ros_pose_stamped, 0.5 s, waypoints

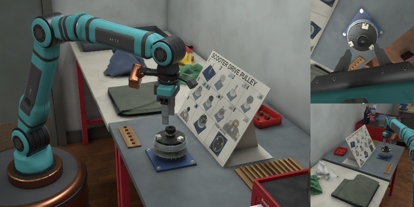R 760 -360 161, 0 0 -100, -13 -99 0, 60. Base. Camera 942 -1606 786, -16 89 -42, 98 17 -1
pose: {position: {x: 0.7605, y: -0.3596, z: 0.1606}, orientation: {x: -0.998, y: 0.065, z: 0.001, w: 0.001}}
gripper: {position: 0.0597}
base: {forward: 0.0000, left: 0.0000, turn_left: 0.000}

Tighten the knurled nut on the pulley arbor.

pose: {position: {x: 0.7116, y: -0.3351, z: 0.2435}, orientation: {x: -0.978, y: -0.209, z: 0.001, w: 0.002}}
base: {forward: 0.0000, left: 0.0002, turn_left: 0.000}
